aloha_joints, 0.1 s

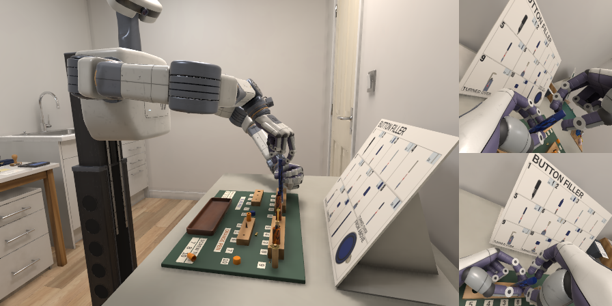R joints 82 22 -90 106 47 -101 106, 542 -46 951, 0 1 -100, 90 -43 -1, 19, tips 15 30 125, 24 63 125, 6 64 125, -10 40 62, -21 39 57. L joints 68 29 -111 73 40 41 120, 546 -41 898, -39 -92 0, -92 39 1, 9, tips 15 -35 124, 24 -58 125, 6 -59 125, -10 -43 56, -22 -42 51. Torso joints 694. Base. Camera 570 -825 1121, -22 96 -18, 97 22 -3
[1.184, 0.500, -1.939, 1.281, 0.703, 0.719, 2.101, 0.09, 0.015, -0.035, 0.124, 0.024, -0.058, 0.125, 0.006, -0.059, 0.125, -0.010, -0.043, 0.056, -0.022, -0.042, 0.051, 1.436, 0.382, -1.563, 1.853, 0.827, -1.765, 1.857, 0.20, 0.015, 0.030, 0.125, 0.024, 0.063, 0.125, 0.006, 0.064, 0.125, -0.010, 0.040, 0.062, -0.021, 0.039, 0.057, 0.694, 0.000, 0.000, 0.000]

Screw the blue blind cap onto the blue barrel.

[1.184, 0.500, -1.939, 1.282, 0.703, 0.718, 2.101, 0.00, 0.016, -0.055, 0.116, 0.023, -0.049, 0.121, 0.005, -0.050, 0.121, -0.010, -0.043, 0.056, -0.022, -0.042, 0.051, 1.461, 0.501, -1.591, 1.934, 0.815, -1.501, 1.540, 0.19, 0.015, 0.029, 0.124, 0.024, 0.064, 0.125, 0.006, 0.063, 0.125, -0.010, 0.041, 0.065, -0.021, 0.039, 0.059, 0.694, 0.000, 0.000, 0.000]
